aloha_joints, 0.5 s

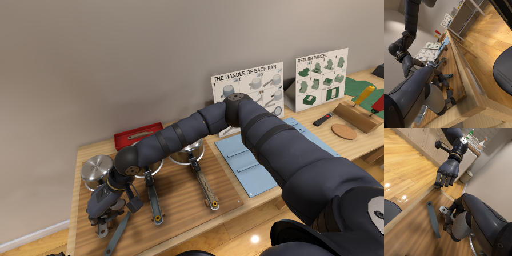R joints 79 13 -102 104 83 -40 -4, 347 132 868, -8 3 -100, -10 99 4, 0, tips 17 40 106, 19 52 108, 7 43 74, -10 40 66, -21 39 60. L joints -49 56 18 126 109 -52 -102, 273 251 822, 30 -30 -91, 1 95 -31, 5, tips 20 -33 107, 18 -59 108, 7 -45 63, -10 -42 56, -22 -42 50. Torso joints 689. Base. Head -23 46. Camera 124 -32 1401, 64 -27 -72, -39 -92 0
[-0.854, 0.974, 0.308, 2.192, 1.910, -0.910, -1.777, 0.05, 0.020, -0.033, 0.107, 0.018, -0.059, 0.108, 0.007, -0.045, 0.063, -0.010, -0.042, 0.056, -0.022, -0.042, 0.050, 1.375, 0.223, -1.778, 1.818, 1.447, -0.702, -0.077, 0.00, 0.017, 0.040, 0.106, 0.019, 0.052, 0.108, 0.007, 0.043, 0.074, -0.010, 0.040, 0.066, -0.021, 0.039, 0.060, 0.689, 0.000, 0.000, 0.000, -0.400, 0.799]

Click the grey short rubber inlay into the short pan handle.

[-0.865, 0.972, 0.355, 2.170, 1.944, -0.949, -1.797, 0.00, 0.019, -0.045, 0.100, 0.021, -0.048, 0.102, 0.007, -0.045, 0.063, -0.010, -0.043, 0.056, -0.022, -0.042, 0.050, 1.375, 0.227, -1.783, 1.837, 1.377, -0.695, 0.022, 0.00, 0.017, 0.034, 0.107, 0.019, 0.058, 0.108, 0.007, 0.043, 0.071, -0.010, 0.040, 0.064, -0.021, 0.039, 0.058, 0.689, 0.000, 0.000, 0.000, -0.402, 0.798]
